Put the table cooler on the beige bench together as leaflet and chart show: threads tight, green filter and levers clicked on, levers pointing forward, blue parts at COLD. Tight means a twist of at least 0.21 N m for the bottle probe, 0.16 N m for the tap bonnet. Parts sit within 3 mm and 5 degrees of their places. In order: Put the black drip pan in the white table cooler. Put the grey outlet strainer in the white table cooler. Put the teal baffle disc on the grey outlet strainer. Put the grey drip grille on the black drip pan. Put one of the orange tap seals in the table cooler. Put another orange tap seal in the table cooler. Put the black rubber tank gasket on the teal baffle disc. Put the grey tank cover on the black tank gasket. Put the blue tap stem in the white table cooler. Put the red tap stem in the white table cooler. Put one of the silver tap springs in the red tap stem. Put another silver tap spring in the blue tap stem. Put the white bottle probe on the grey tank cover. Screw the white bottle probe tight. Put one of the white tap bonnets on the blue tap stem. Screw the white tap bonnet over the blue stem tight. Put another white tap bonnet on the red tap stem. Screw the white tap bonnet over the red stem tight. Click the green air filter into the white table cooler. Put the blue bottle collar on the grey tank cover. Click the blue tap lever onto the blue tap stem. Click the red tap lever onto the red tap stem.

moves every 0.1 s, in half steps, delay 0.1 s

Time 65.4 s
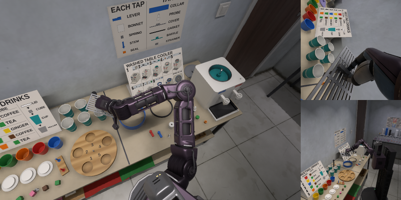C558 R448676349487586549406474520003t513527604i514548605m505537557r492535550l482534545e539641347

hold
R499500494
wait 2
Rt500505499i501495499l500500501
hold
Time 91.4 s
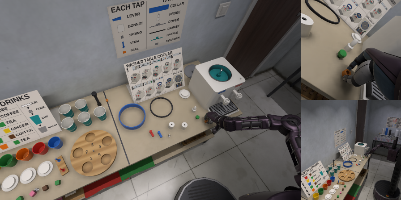C558 R601743361496600509462490592006t512525604i514549606m506537554r492534548l482534544e675679324

R498390499500494500500t502510497m500501499r500501499l500501499e515426494
R501372498500490500500e520418487
R506366502500488500500e526422482
R517372508500488500500e530430477
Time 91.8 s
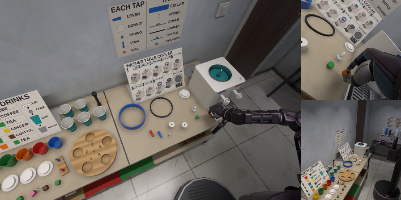C558 R601720361496599509457490590006t513525604i514550606m506538553r492535548l482535543e678665323

R543386526500486500500r499501499
R570408541500482500500
R593436556500482500500
R604462562501482498500
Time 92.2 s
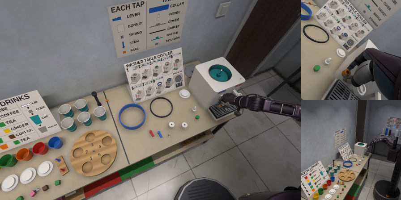C558 R609700366495599509449490585006t513525604i514550606m506538553r491536547l482535543e687655318

R611482565501484498500
R613492566501484498500e545522484
R613498566501484498500
R607502564501486498500
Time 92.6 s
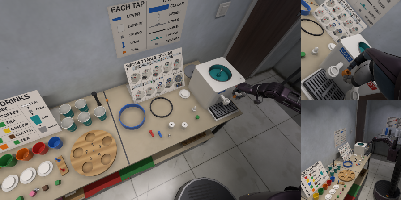C558 R635695381494599508438490578006t513525604i514550606m506538553r491536547l482535543e699658313

R579520545501490498500
R546536525501494498500
R518528509501496498500
hold
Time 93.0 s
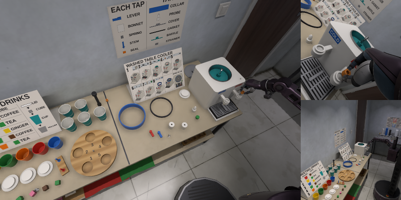C558 R649700389493599508433490574006t513525604i514550606m506538553r491536547l482535543e702664313

R497500498
hold
hold
R494504498498500499500
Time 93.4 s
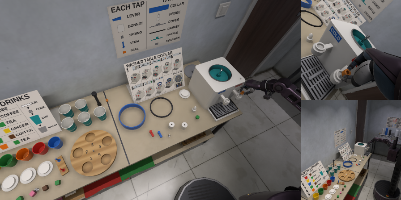C558 R649701390494599508433490573006t513525604i514550606m506538553r491536547l482535543e702665313

R491510498
R492512497498500499500
R497508498
hold
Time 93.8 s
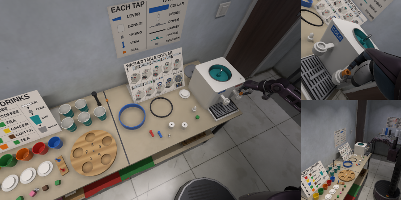C558 R648703390494600507433491573006t513525604i514550606m506538553r491536547l482535543e701666314

hold
R497498498
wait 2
R500500497
R500504497
R500506497
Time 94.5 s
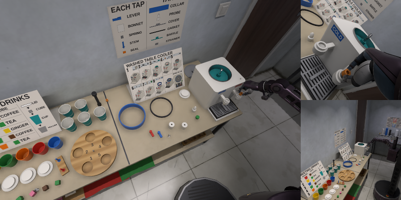C558 R648703390494600507433491573006t513525604i514550606m506538553r491536547l482535543e701666314

R497508498
R497508498
R498510499
hold
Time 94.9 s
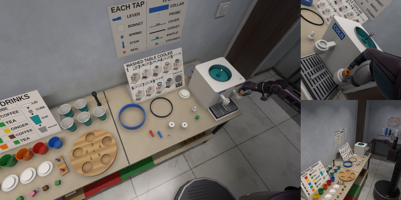C558 R648705390494600507433491573006t513525604i514550606m506538553r491536547l482535543e701667314

hold
hold
Rt502508498i501492497
Rt500503499i500497499
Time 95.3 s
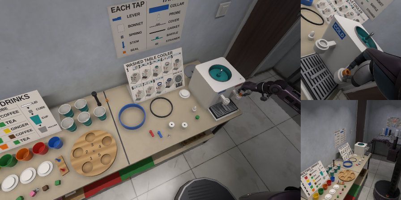C558 R648705390494600507433491573006t513525604i514550606m506538553r491536547l482535543e701667314

Rt500499500i500501500
Rt500497500i500503500
Rt500494500i500504500
Rt500489500i500512499m500498503r500500503l500499503
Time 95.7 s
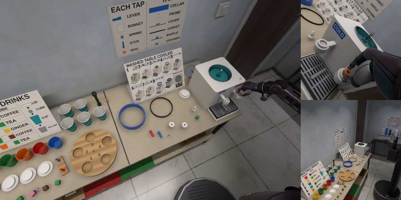C558 R648705390494600507433491573008t513524604i514552606m506538553r491536547l482535543e701667314

Rt499488500i499509499m500500505r500499503
Rt499493500i499505499m500500505r500498506l500499505
R498498496t499502500i499500500m500500505r500500503
Rt500505500m500500504r500500503
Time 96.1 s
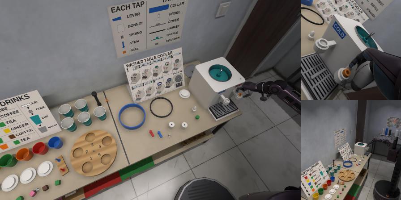C558 R648706390494600507433491573024t513513604i513562605m506537557r491534551l481534546e701668314

Rm500499504l501500501
Rr500500502l501500501
hold
Rr500500501l500500501
R498490499t500499500i500501500
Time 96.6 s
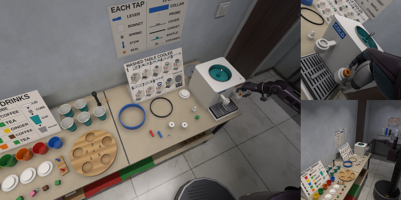C558 R648706389494600507433491573018t513518604i512561605m506536562r491535554l482533549e701668314

R498474499r500499501
R505458486500512500500e513472487
R521446469502530501500e536458470
R534438453502546501500
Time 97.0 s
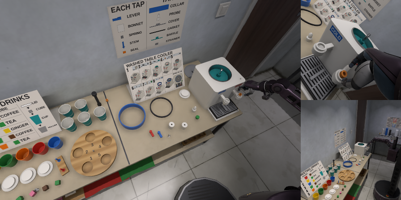C558 R649702389494600507435491575019t512517604i512562605m506536563r491534555l482533549e702665313

R537438448500552500500
R536440450500552500500
R535442451500552500500
R529454459500542500500
